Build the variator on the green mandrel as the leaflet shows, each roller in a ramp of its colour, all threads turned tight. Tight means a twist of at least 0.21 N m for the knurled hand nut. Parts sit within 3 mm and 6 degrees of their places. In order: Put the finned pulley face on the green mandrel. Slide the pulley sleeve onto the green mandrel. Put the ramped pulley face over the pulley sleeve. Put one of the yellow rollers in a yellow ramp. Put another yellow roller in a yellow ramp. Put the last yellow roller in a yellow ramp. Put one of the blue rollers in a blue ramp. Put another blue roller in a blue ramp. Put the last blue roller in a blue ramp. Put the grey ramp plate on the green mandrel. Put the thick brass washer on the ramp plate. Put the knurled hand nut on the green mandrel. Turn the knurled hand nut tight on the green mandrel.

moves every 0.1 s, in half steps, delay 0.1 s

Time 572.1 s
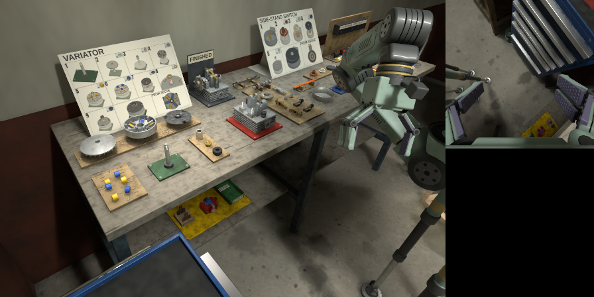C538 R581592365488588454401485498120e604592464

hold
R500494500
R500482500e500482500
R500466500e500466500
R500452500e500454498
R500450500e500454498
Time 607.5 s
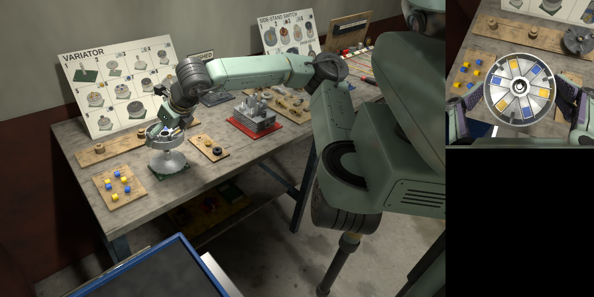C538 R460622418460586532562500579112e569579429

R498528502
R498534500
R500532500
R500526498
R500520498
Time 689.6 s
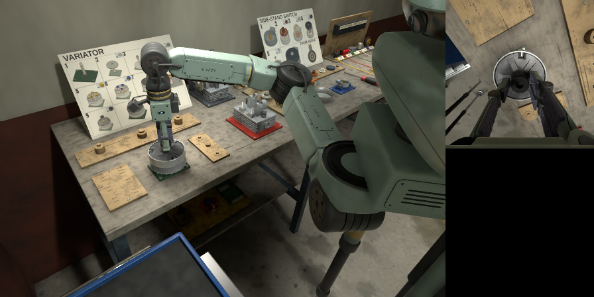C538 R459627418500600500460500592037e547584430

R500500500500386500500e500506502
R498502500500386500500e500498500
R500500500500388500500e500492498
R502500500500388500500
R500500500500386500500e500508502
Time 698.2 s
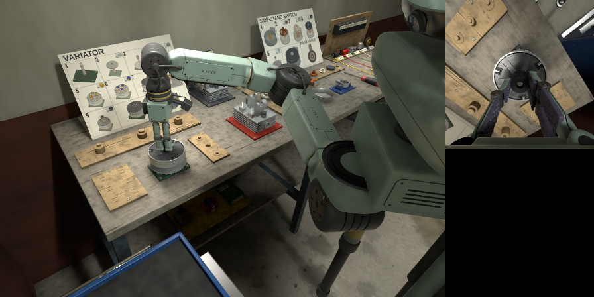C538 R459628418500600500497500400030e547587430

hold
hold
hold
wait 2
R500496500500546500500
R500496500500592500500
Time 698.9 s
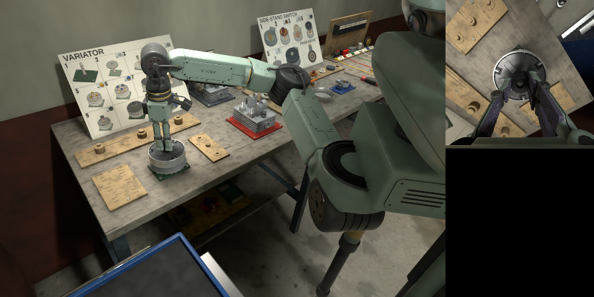C538 R459628418500600500494500400030e547587430

R500496500500614500500
R500496500500614500500
R500496500500616500500
R498496500500614500500
R498496500500614500500
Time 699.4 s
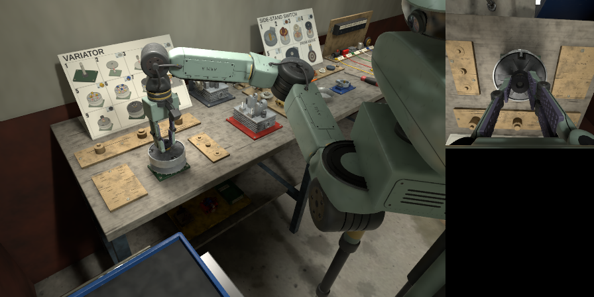C538 R460628418500600500412500453030e548581429

R498496500500614500500
R498496500500616500500
R498496500500612500500e499486496
R498496500500614500500
R498496500500614500500e499490496
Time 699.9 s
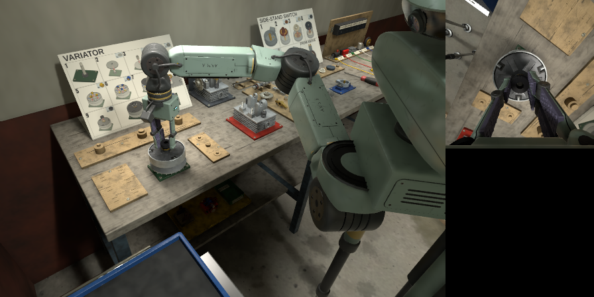C538 R460628418500600500414500551030e549575427

R498496500500614500500e496506501
R498496500500614500500
R498496500500612500500e494498499
R498496502500614500500e496500499
R498496502500616500500e498498500
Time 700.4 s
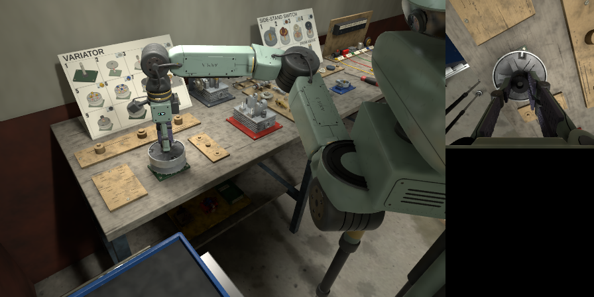C538 R460628418500600500500500600030e549575427

R498496502500614500500e498504502
R498496502500612500500
R500496502500612500500e500498498
R500496502500616500500e500502500
R500496502500614500500e500500500
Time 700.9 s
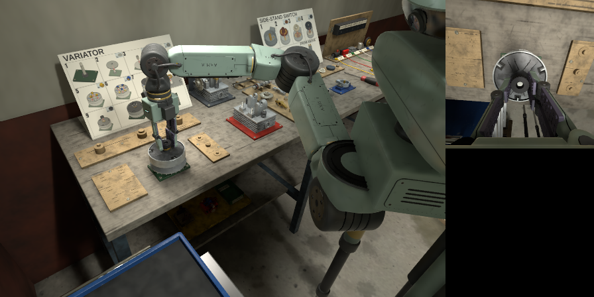C538 R459628418500600500586500551030e549576427

R500496502500616500500e500504502
R500496500500616500500
R500496500500614500500e500498500
R500496500500614500500e498504502
R500496500500614500500
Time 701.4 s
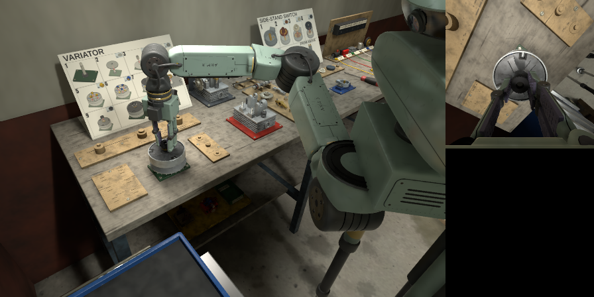C538 R459628418500600499588500452030e549576427

R500496500500606500510
R500496500500572500507
R500496500500532498500
R500500500500510498500
R500502500500502500500
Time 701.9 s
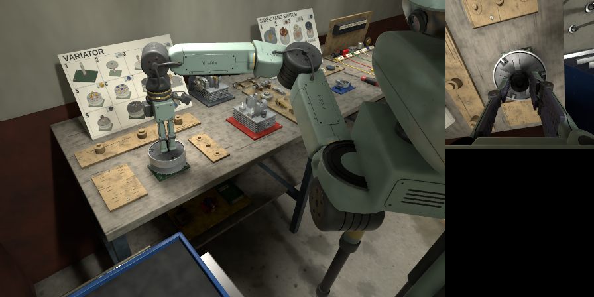C538 R459628418500600500541500409037e549571425

hold
hold
hold
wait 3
R500502500
hold
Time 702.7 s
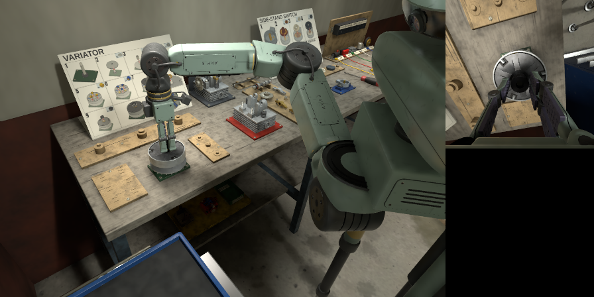C538 R459628418500600500541500409037e550572425

hold
hold
R500500500500454500500
R500500500500408500500
R500500500500388500500
R500500500500386500500
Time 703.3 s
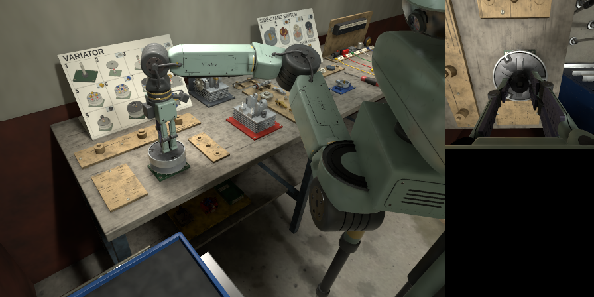C538 R459628418500600500574500433037e549576427

R500500500500386500500e491538513
R500500500500386500500
R500500500500388500500
R500500500500388500500
R500502500500386500500
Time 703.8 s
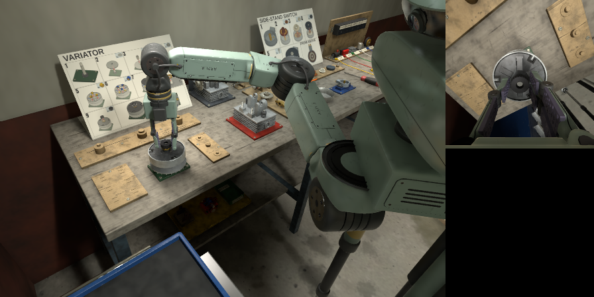C538 R459628418500600499595500531037e547584429

R500500500500386500500e498506502
R500500500500384500500e502494498
R500500500502386500500
R500500500500386500500e500508502
R500500500500384500500e502494498
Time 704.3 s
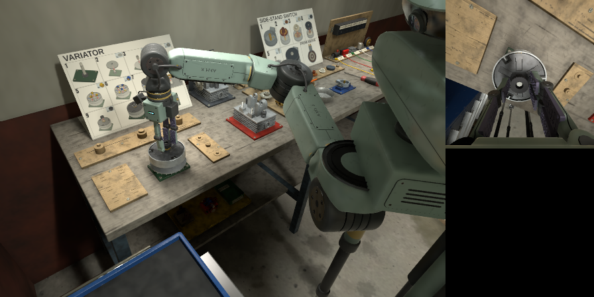C538 R459628418500600500522500597037e547585430

R500500500500388500500
R500500500500386500500
R498500500500386500500e500498500
R500500500500386500500e500490498
R502498500500388500500
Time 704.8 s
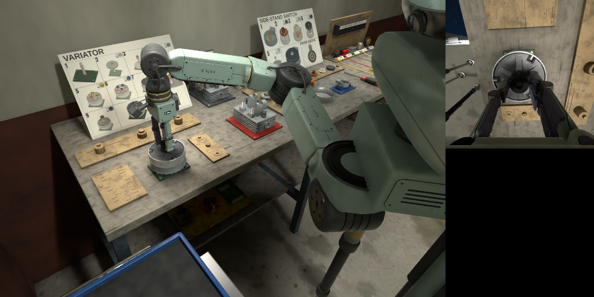C538 R459628418500600500427500568037e547584430

R500500500500388500500e502500500
R500502500500384500500e500492498
R500500500500388500500
R500500500500386500500e498508502
R500500500500386500500e500492498
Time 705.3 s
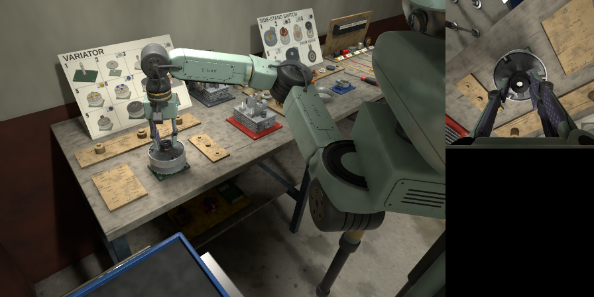C538 R459628418500600500404500473037e547586430

R500500500500386500500
R500498500500386500500
R500500500500388500500
R500500500500394500483
R500500500500428500500
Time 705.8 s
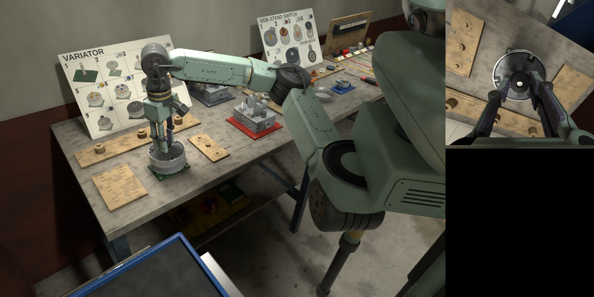C538 R459628418500600500473500404037e546589431

R500500500500466500500
R500502500500490500500
hold
hold
R500502500500546500500
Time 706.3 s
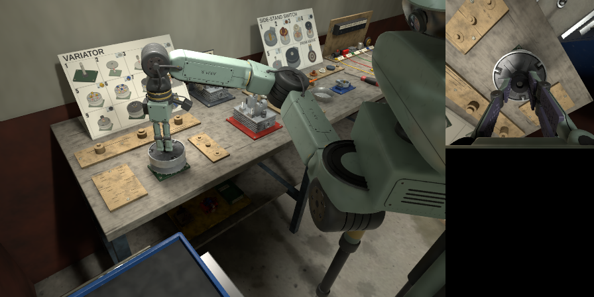C538 R459628418500600500498500400030e546590431

R500502500500592500500e505474495
R500502500500612500500
R500502500500614500500
R498502500500610500500
R498502500500612500500
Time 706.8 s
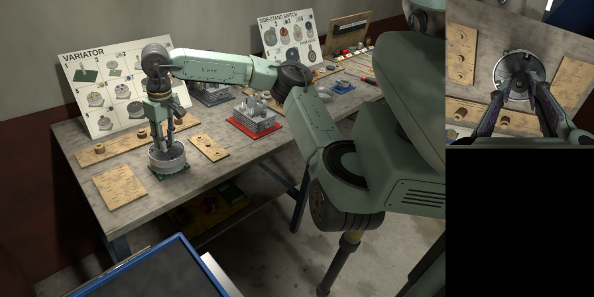C538 R460628418500600500424500434030e548583429

R498502500500612500500
R500502500500612500500
R500502500500614500500
R500502500500612500500
R498502500500614500500
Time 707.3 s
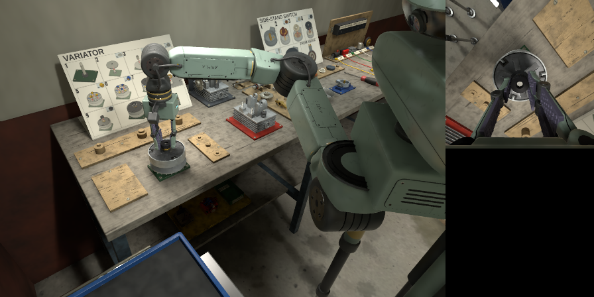C538 R460628418500600500405500530030e549576427

R498502500500612500500e498494498
R498502500500612500500
R500502500500612500500e500504502
R500502502500614500500e500506502
R500502500500614500500e500502500
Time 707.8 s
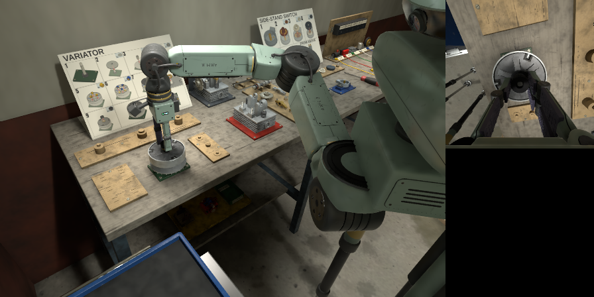C538 R459628418500600500476500597030e549575427

R500500500500612500500e502506502
R500500500500614500500
R500500500500610500500e500504502
R500500500500614500500e500506502
R500500500500612500500e502500500
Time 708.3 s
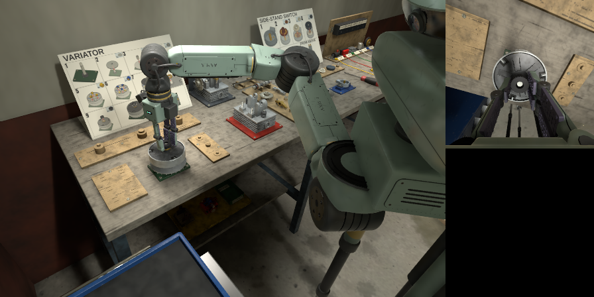C538 R459628418500600500570500571030e549576427

R500500500500612500500e502504502
R500500500500596500500
R500500500500582500500
R500500500500576500500e500502500
R500500500500576500500e499516506
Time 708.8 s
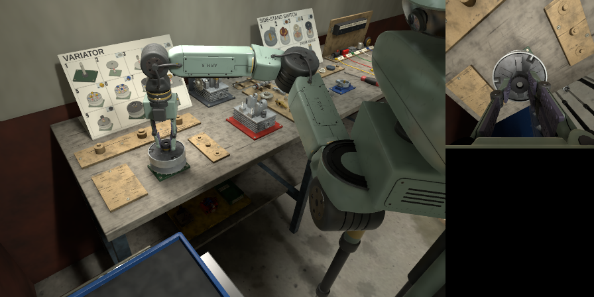C538 R459628418500600500600500492031e549575427

R500500500500574500500
R500500500500568500500
R500500500500544500500
hold
hold
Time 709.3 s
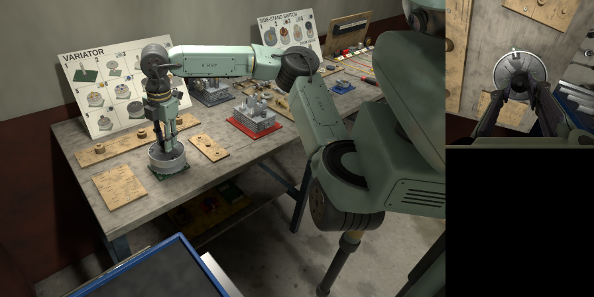C538 R459628418500600500583500444030e549574427

R500500500500502500500
R500500500500502500518
hold
hold
hold
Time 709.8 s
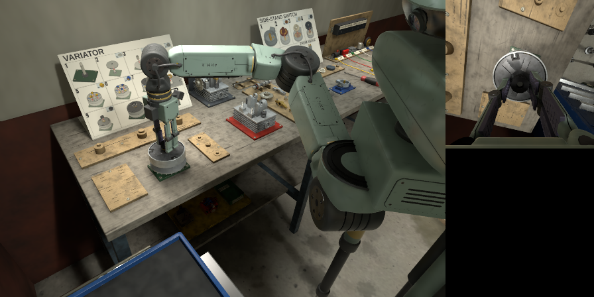C538 R459628418500600500582500443043e549574427

hold
hold
R500498500
R500480500
R500458500
R507438495
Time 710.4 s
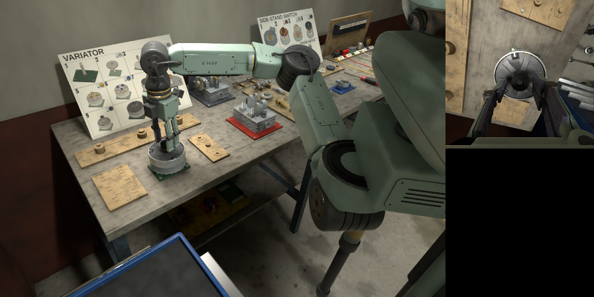C538 R459624418500600500582500443048e549572426

R515428489
R529440479e520482494
R538458471e525508507
R538476475e525514509
R528484483e518504504
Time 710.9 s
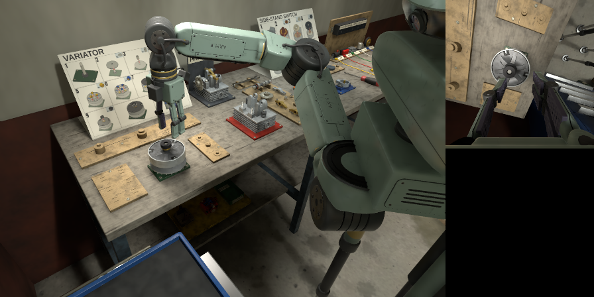C538 R467611413499600500582501443048e554570425

R515492489
hold
hold
hold
hold
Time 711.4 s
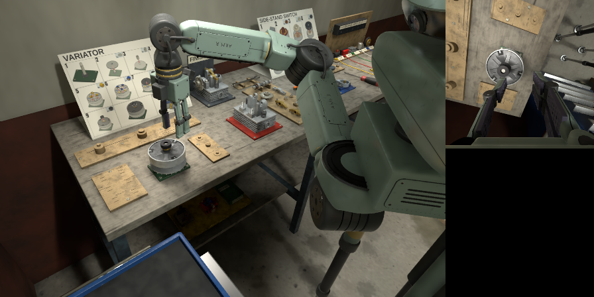C538 R468610411500600500582500443048e555569425

hold
hold
hold
hold
hold
